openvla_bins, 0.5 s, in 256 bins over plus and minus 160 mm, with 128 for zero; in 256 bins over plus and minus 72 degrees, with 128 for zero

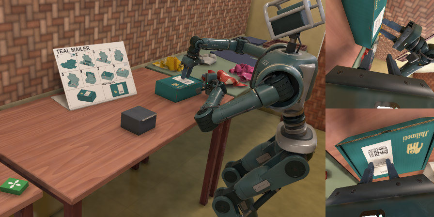R 131 -185 1954, -26 83 49, -65 22 -72, 35. L 228 -155 1853, -24 -29 93, -3 -95 -30, 40. Base. Camera 723, 10 -91 -41

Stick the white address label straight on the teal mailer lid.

143 151 122 128 128 128 81 128 128 128 128 128 128 93 128 128 128
